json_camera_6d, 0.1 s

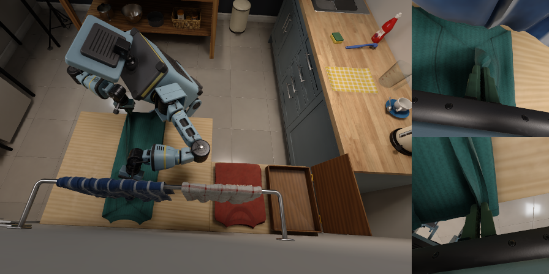R -498 -162 1242, -4 42 91, -100 -5 -2, 4. L -409 266 999, -37 80 47, -93 -33 -17, 4. Base. Camera 1131, 4 -42 -91
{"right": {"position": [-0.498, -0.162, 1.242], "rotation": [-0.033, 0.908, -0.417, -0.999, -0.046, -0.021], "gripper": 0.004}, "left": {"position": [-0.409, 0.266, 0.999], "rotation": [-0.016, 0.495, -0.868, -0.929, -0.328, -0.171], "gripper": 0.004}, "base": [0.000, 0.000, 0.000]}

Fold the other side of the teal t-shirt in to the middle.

{"right": {"position": [-0.492, -0.159, 1.248], "rotation": [-0.034, 0.908, -0.418, -0.999, -0.046, -0.019], "gripper": 0.000}, "left": {"position": [-0.388, 0.275, 1.019], "rotation": [-0.011, 0.497, -0.868, -0.903, -0.378, -0.205], "gripper": 0.006}, "base": [0.000, 0.000, 0.000]}
